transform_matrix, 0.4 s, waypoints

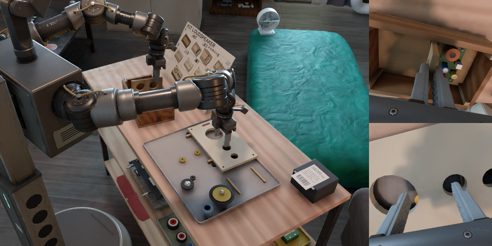R 560 -425 850, 0 0 -100, -33 -95 0, 62. L 585 -20 951, -7 3 -100, -45 -89 1, 7. Base. Camera -399 -1089 1892, 57 52 -64, 68 -74 1
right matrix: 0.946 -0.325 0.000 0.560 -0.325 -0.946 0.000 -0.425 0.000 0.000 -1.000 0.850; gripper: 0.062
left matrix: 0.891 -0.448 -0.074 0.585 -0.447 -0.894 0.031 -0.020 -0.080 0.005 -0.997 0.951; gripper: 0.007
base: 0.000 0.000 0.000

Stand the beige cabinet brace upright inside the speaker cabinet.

right matrix: 0.946 -0.325 -0.001 0.560 -0.325 -0.946 0.000 -0.424 -0.001 0.000 -1.000 0.850
left matrix: 0.893 -0.449 -0.030 0.584 -0.449 -0.893 0.007 -0.019 -0.030 0.007 -1.000 0.945; gripper: 0.000
